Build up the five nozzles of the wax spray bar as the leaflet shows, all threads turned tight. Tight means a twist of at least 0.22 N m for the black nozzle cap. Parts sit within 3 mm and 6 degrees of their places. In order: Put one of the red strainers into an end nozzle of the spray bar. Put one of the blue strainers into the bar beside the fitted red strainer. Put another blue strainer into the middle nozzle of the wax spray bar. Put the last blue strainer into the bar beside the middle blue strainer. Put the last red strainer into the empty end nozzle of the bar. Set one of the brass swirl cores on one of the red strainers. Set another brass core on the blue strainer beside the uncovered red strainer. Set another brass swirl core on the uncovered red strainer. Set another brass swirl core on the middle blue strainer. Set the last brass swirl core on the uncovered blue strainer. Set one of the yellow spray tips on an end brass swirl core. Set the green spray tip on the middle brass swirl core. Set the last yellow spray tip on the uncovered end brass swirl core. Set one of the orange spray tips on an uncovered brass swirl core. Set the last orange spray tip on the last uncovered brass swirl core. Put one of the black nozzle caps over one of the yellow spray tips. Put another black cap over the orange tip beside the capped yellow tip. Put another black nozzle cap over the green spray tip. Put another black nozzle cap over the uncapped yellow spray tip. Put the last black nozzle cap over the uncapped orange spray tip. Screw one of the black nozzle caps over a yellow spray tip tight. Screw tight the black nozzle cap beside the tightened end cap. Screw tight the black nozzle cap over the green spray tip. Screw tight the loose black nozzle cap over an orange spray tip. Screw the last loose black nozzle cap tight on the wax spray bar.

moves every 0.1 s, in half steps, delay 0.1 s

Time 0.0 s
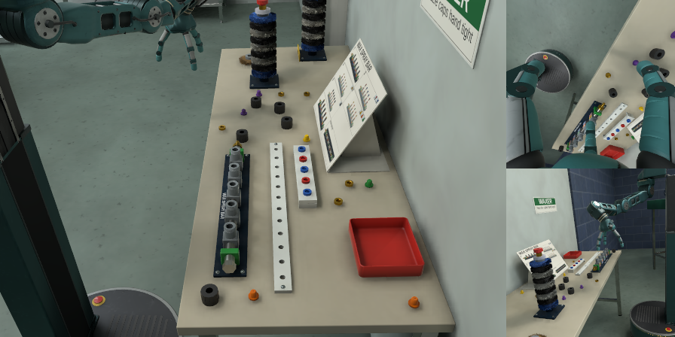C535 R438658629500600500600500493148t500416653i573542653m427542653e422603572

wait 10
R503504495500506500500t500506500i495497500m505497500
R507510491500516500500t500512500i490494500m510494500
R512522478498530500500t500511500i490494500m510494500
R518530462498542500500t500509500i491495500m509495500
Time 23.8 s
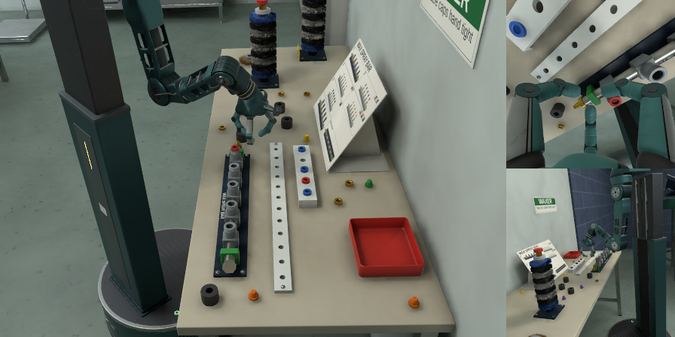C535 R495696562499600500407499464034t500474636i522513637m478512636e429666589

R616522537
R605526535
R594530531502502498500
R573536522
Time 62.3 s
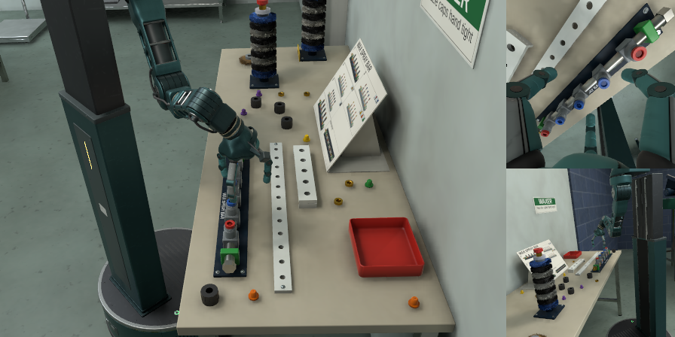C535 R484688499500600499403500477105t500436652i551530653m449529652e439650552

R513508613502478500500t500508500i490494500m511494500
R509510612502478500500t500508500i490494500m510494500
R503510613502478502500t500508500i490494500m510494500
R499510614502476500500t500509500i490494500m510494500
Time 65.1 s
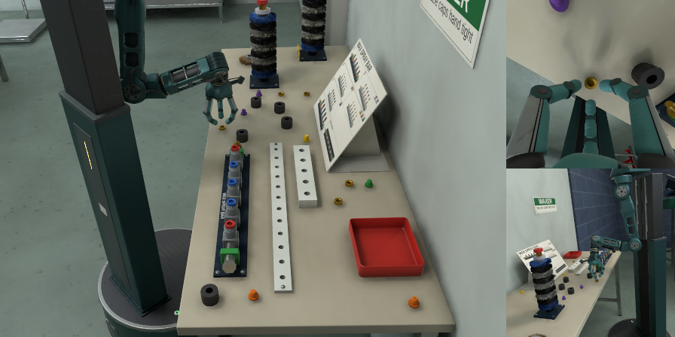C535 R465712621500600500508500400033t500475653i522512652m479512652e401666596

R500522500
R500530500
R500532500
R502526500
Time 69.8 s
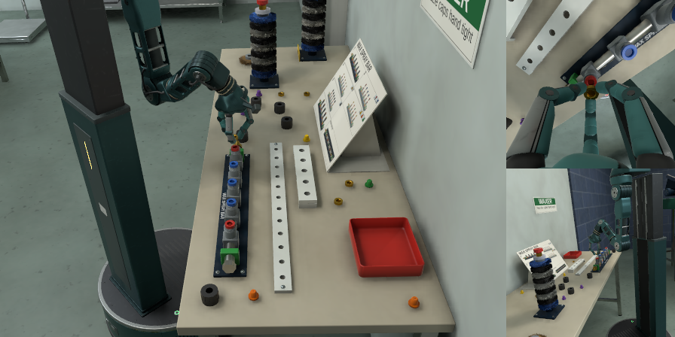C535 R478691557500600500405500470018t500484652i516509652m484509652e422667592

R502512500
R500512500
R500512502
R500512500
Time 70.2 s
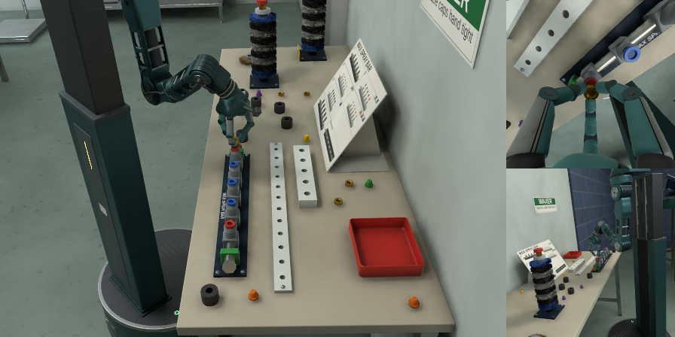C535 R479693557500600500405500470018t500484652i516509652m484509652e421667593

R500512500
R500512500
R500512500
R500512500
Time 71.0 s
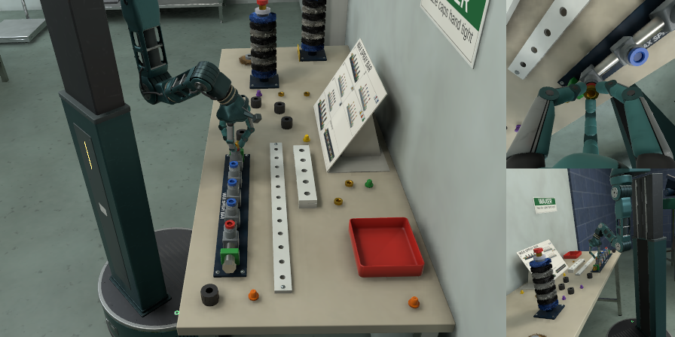C535 R479698557500600500405500470018t500484652i516509652m484509652e419667594

hold
R500500500500504500500t500508497i489494494m510494495
R500500500500506500500t500503499i496498498m504498498
Rt500499500i501500500m499500500
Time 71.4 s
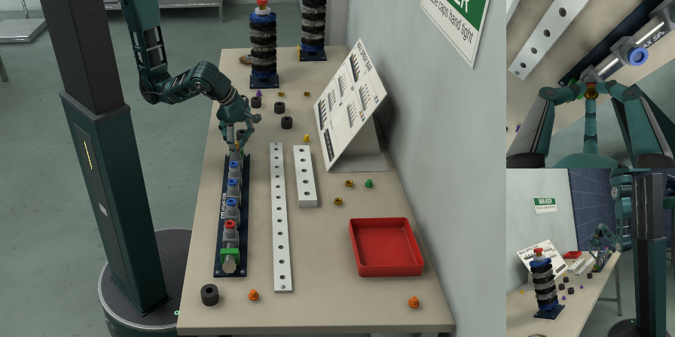C535 R479698557500600500404500472019t500483653i516509652m484509652e419667595

R498500500500502500500
Rt500498500i501501500m499501500
R500498500t500498500i502501500m498501500
R500490500t500494500i504503500m496503500
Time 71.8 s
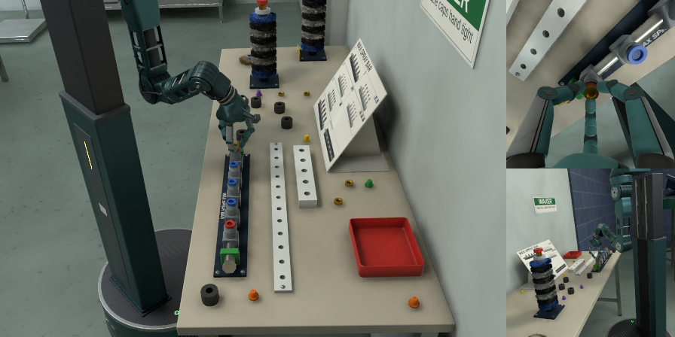C535 R478698557500600500404500473023t500481653i517510653m482510652e419667595

R502476502t500494500i505503500m495503500
R511460504500496500500i503502500m497502500
R524450508500490500500
R551458516500482500500
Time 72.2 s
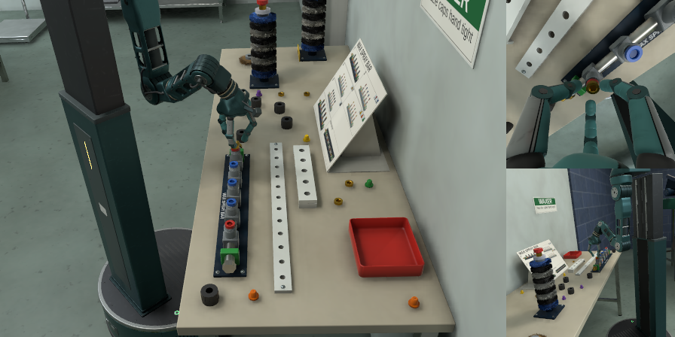C535 R480692557500600500404500471034t500475653i522513653m478513652e421667593

R575474524500478500500
R588494530500476500500
R584508528500476500500
R565522523502480500500
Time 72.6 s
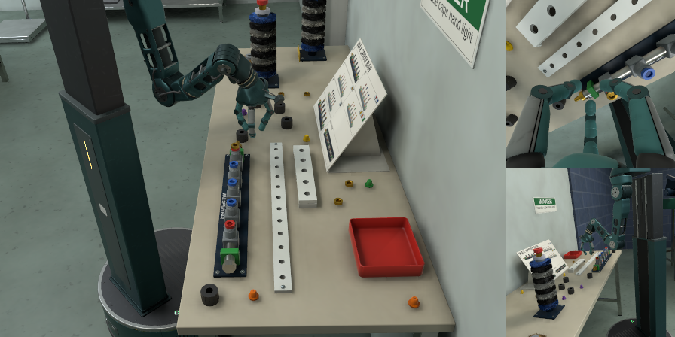C535 R495688562500600499410500457034t500475653i522513653m478513652e431665587

R543528517502484500500
R524526508500490498500
R511520502
hold
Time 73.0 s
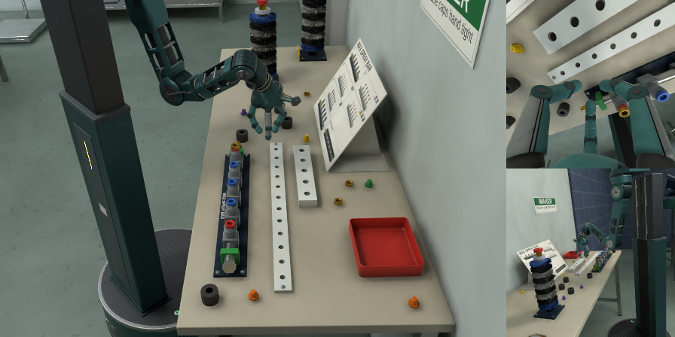C535 R503693565500600500414500448034t500475653i522513653m478513652e437664586

R500504500
hold
hold
B502500496
B508500486
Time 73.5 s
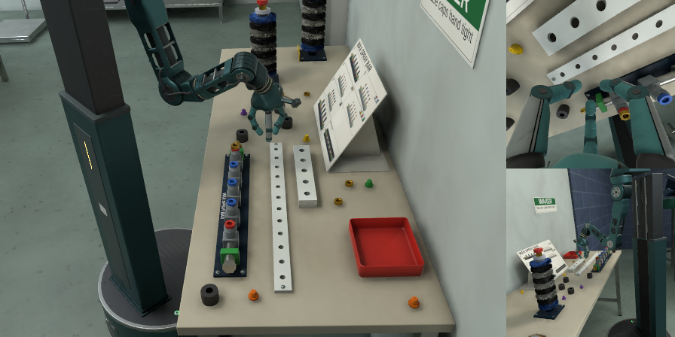C535 R503694565500600500414500448034t500475653i522513653m478513652e436664586

B518500471
B527499459
R504502501 B534499451
B540499444
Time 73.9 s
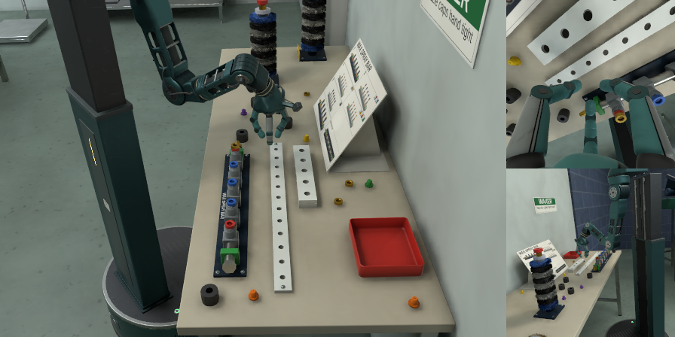C535 R505694559501600500410501457034t500475653i522513653m478513652e441664587

B543499437
B544498433
B541499433
B538499439
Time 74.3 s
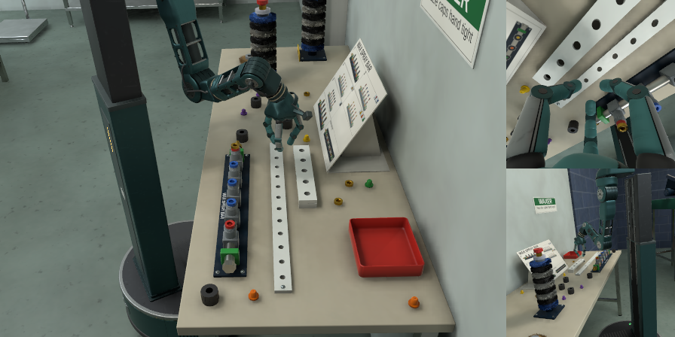C535 R513694549500600499403500475034t500475653i522513653m478513652e455664589

B532500448
B525500459
B516501474
B506501488
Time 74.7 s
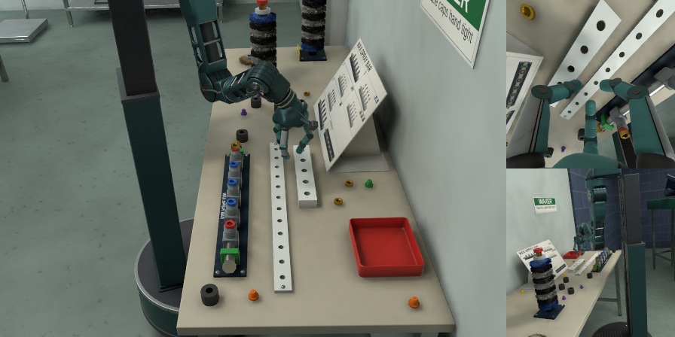C535 R518694540500600500400500490034t500475653i522513653m478513652e467664588

R496498501
hold
hold
hold
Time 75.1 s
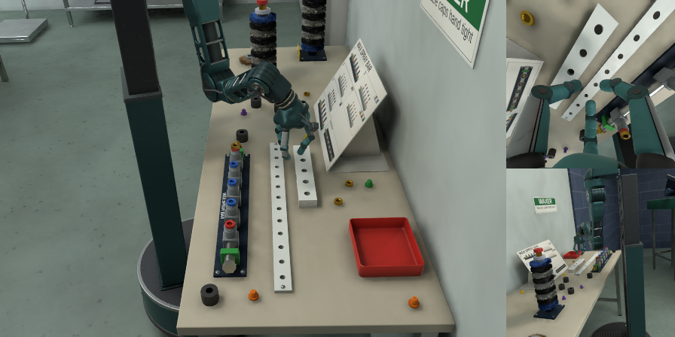C535 R518694539500600500400500492034t500475653i522513653m478513652e468664588

R504502501
hold
hold
hold
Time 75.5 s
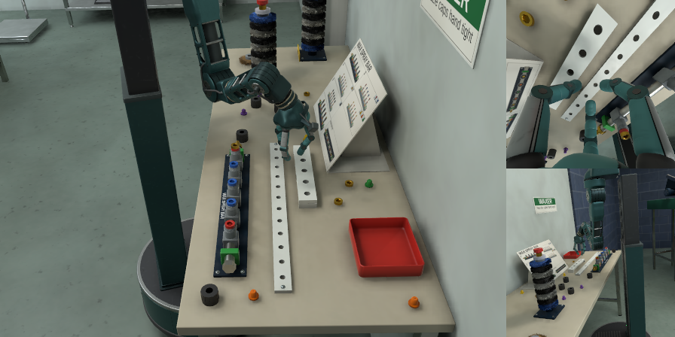C535 R519694539500600499400500492034t500475653i522513653m478513652e468664588

R502488500 B500500500
R510478498500498500500
R534478496500494500500
R560488494500490500500
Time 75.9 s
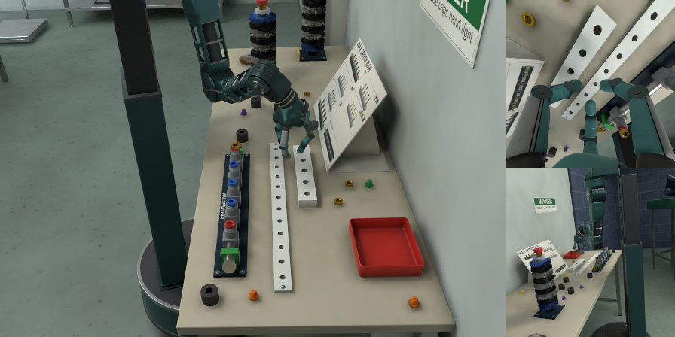C535 R519692539500600499400500492034t500475653i522513653m478513652e469664587

R586508491500486500500
R604528490500484500500
R614542489500484500500
R612548489500484498500
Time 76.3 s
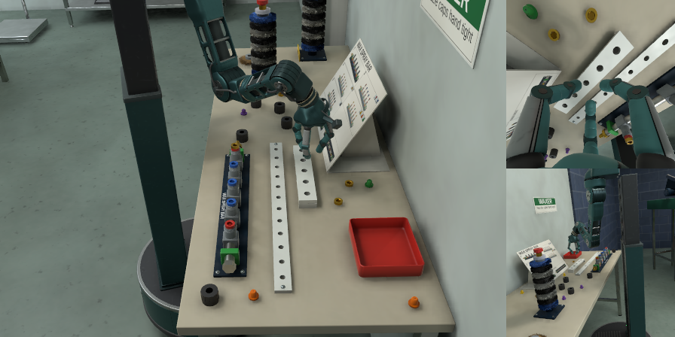C535 R535693537500600500401500483034t500475653i522513653m478513652e478660581

R602552491500484498500
R588554491500486498500
R564554493498488498500
R540550495498492498500
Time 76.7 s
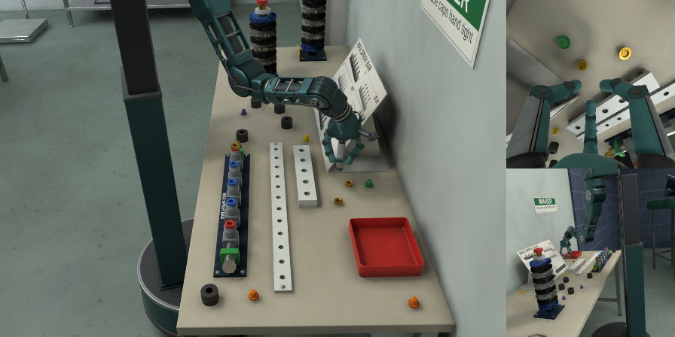C535 R556703535499600500404499472034t500475653i522513653m478513652e491653574

R518538497
R506526499
hold
hold
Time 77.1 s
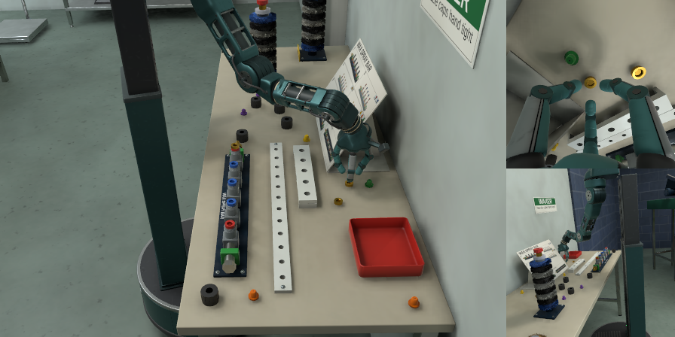C535 R561712534499600499405499469034t500475653i522513653m478513652e495649572

R498500500
hold
R500502500
R500510500
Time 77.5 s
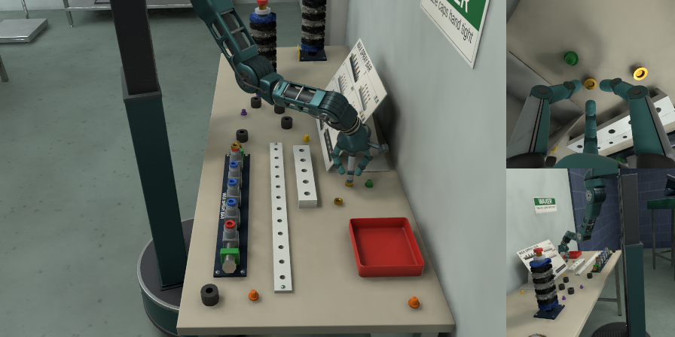C535 R561712534500600499405500469034t500475653i522513653m478513652e495650573

R500522500
R498530500
R498532500
R500526500
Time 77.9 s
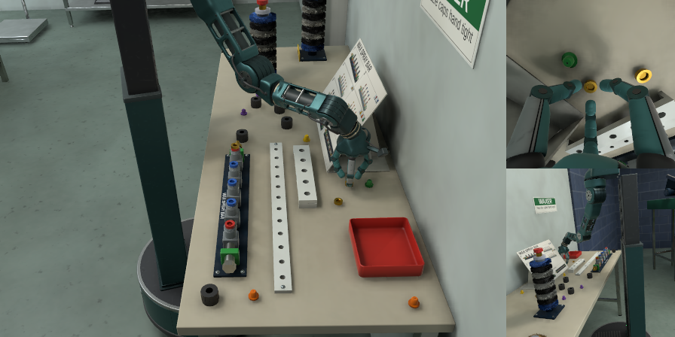C535 R561716534500600499405500469034t500475653i522513653m478513652e495649572

R500516500
R500508500
hold
hold
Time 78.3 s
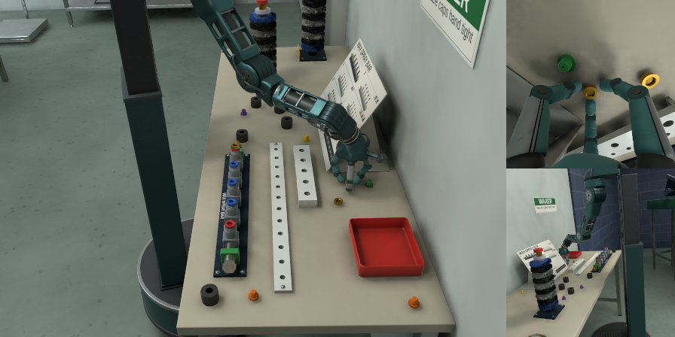C535 R561720534500600499405500469034t500475653i522513653m478513652e496649572

Rt500503500i497499500m502499500
Rt500506500i496497500m504498500
hold
Rt500506500i495497500m504498500
Rt500506500i495497500m504498500
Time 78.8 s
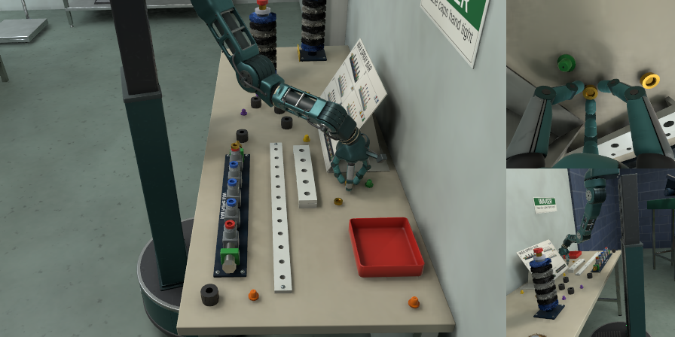C535 R561720534500600499405500469026t500480653i519511653m481511652e495649572

Rt500506500i495497500m504498500
Rt500502499i497498499m502499499
Rt500506496i492495495m507496496
Rt500510494i487493492m512493493
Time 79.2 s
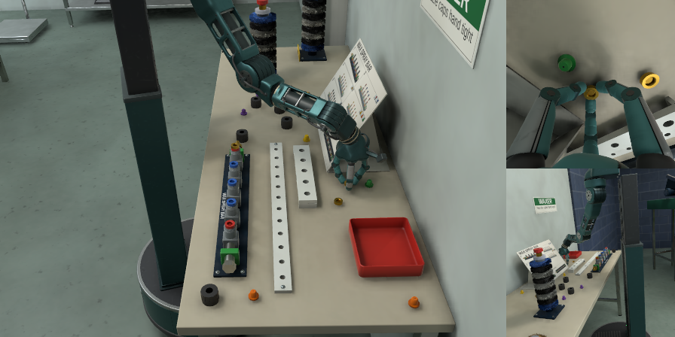C535 R561720534500600499405500469021t500483654i516509654m482510653e495649572

Rt500511494i486492492m514492493
R500496500
R498484500
R493468497
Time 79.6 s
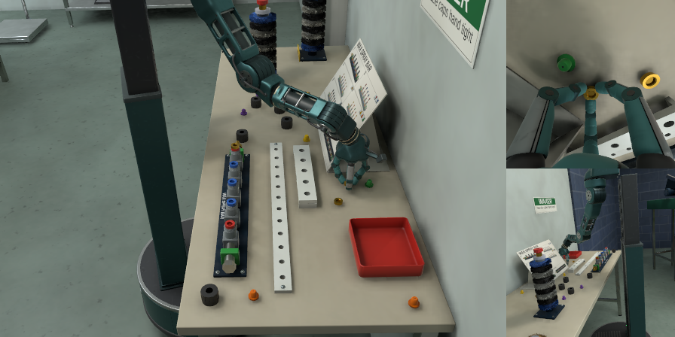C535 R561720534500600499405500469018t500484652i515509652m483510652e495649572

R469448483500504500500
R438436468500508500500
R407438455502512500500
R391446445502514500500
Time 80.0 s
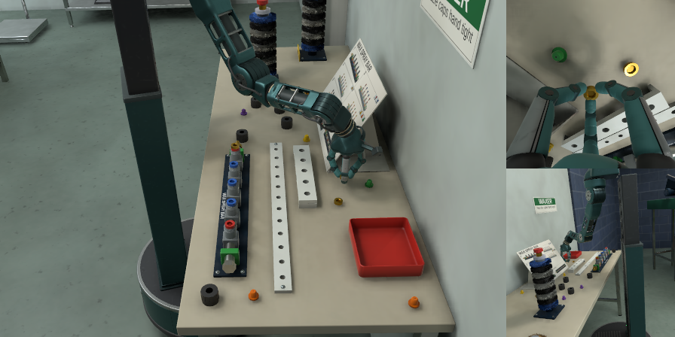C535 R555711531500600499404500471018t500484652i515509652m484510652e490652573

R382454441500514500500
R382458441500514502500
R382460441500514502500
R382460441500514502500
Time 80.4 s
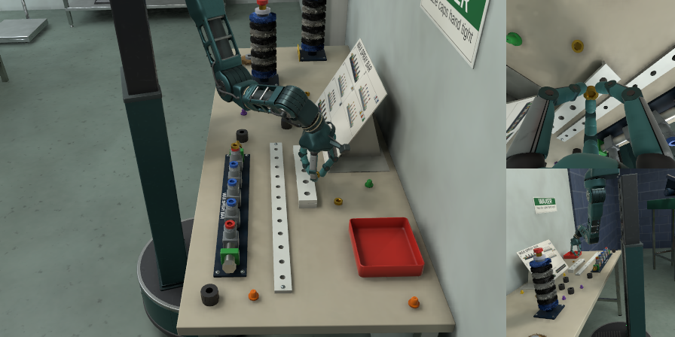C535 R532700520501600499402501481018t500484652i515509652m484510652e479656571

R380460441500514502500
R382460441500514502500
R382460441500514502500
R384462441500512500500
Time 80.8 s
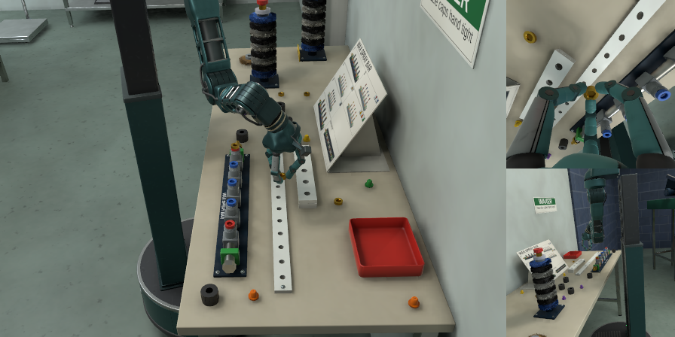C535 R507692508500600499400500491018t500484652i515509652m484510652e469656566

R389468444500512500500
R398478448500512502500
R418496459500510502500
R440512470500508502500
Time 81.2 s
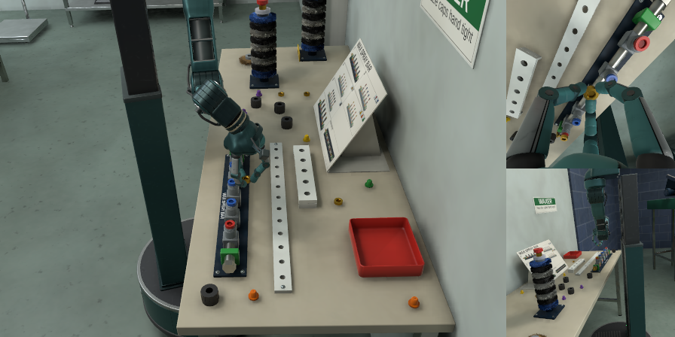C535 R485686497501600500400501500018t500484652i515509652m484510652e460652558

R469522485
R489522496
R498516500
hold
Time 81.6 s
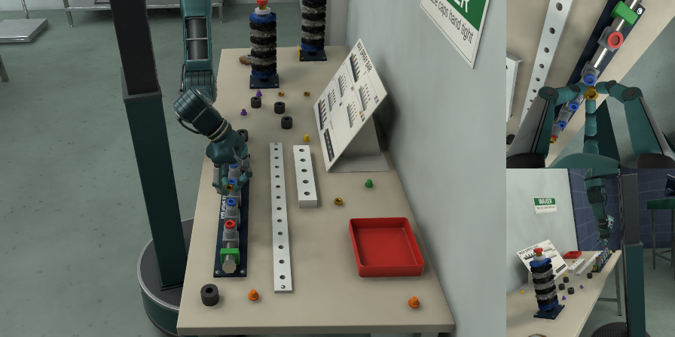C535 R476689493500600500400500503018t500484652i515509652m484509652e457651557

R502500500
hold
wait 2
R500502500
R502506500
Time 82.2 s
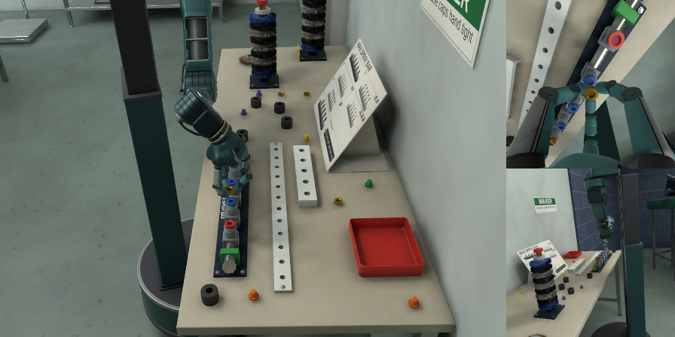C535 R476690493500600500400500503018t500484652i515509652m484509652e457651557

R504510499
R504512499
R502512500
R500512500
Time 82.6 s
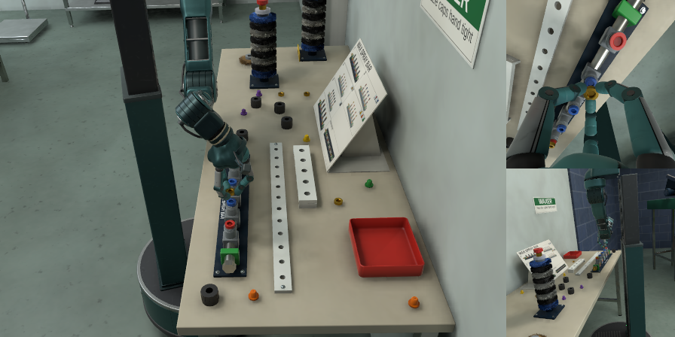C535 R477692493500600500400500503018t500484652i515509652m484509652e457651557

R500510500
R500510500
R500512500
R500512500
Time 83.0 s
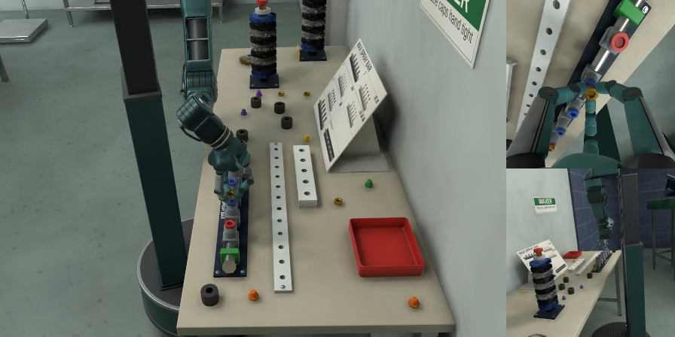C535 R477694493500600500400500503018t500484652i515509652m484509652e457652557

R500512500
R500512500
R500512502
R500510502
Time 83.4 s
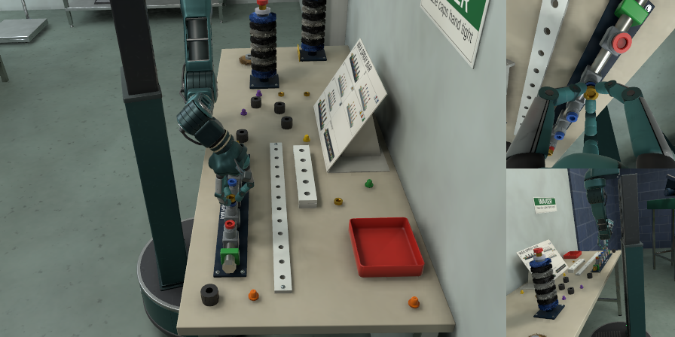C535 R477697492500600500400500503018t500484652i515509652m484509652e457652558

hold
hold
hold
R500500500500504500500t500506498i492496496m508495496
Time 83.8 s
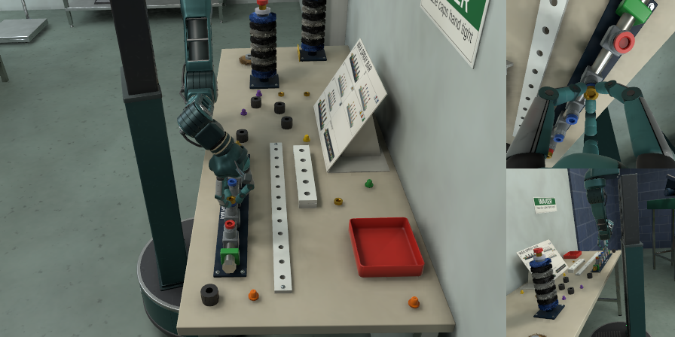C535 R477698493500600500400500503018t500484652i515509652m484509652e457652558

R500500500500508500500t500501500i498499500m501499500
Rt500499500i501500500m499500500
Rt500499500i501501500m499501500
Rt500498499i502501499m498501499
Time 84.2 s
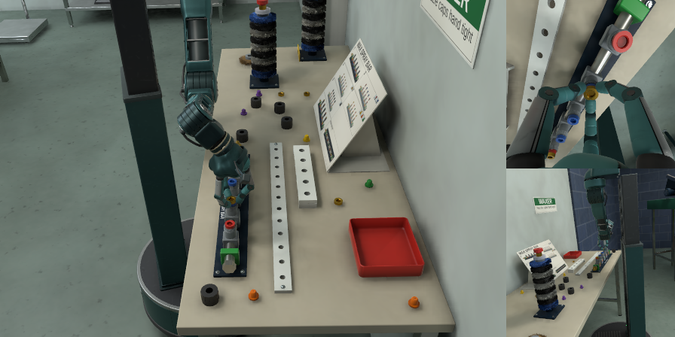C535 R477698493500600500400500507021t500482653i516509653m483510652e457653559

R500498500t500498499
R500484500t500494500i505503500m495503500
R502470500m496502501
R521460505m498501501
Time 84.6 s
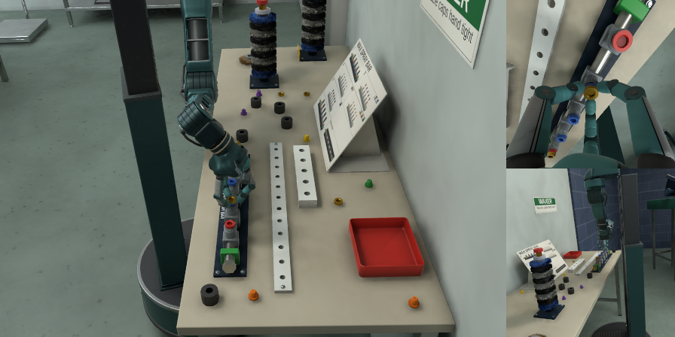C535 R477697493500600500400500507027t500479652i518511652m480511652e457652559

R545462515t500498500
R581480525500498500500
R607502532
R624518538500496500500
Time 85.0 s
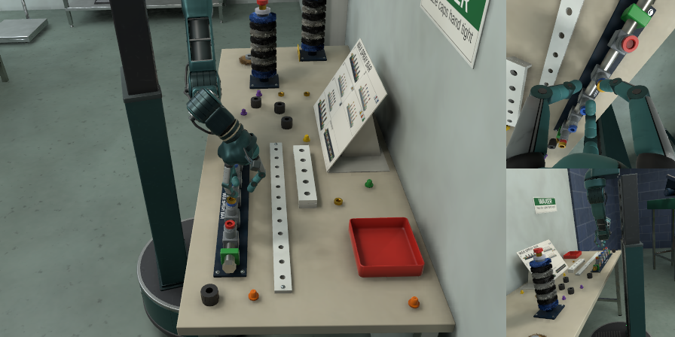C535 R486690495500600500400500506034t500475652i522513652m478513652e461652559

R628524539
R626530539
R624530538500498498500
R626530537500496498500
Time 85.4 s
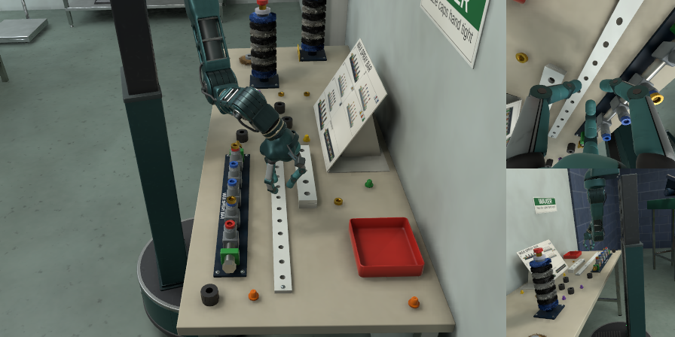C535 R511695503499600500400499504034t500475652i522513652m478513652e472654563

R626530537
R620536536500498498500
R607540532498498498500
R583544524
